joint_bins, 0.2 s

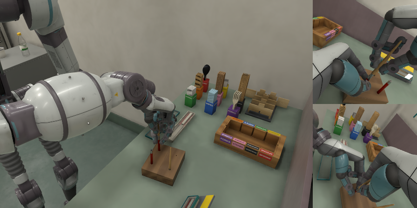R joints 92 9 -97 96 63 -48 24, 558 301 151, -1 -1 -100, 32 95 -1, 0, tips 21 46 152, 25 68 155, 9 56 79. L joints -2 12 21 119 56 -50 31, 552 310 87, 44 -75 -50, -86 -50 0, 0, tips 22 -46 153, 25 -70 154, 9 -56 79. Torso joints 534. Camera 976 -158 706, -56 59 -58, 73 68 0

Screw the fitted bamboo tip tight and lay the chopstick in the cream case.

120 126 133 138 85 98 198 0 128 128 128 128 128 128 128 128 128 128 128 128 128 128 128 128 0 128 128 128 128 128 128 128 128 128 128
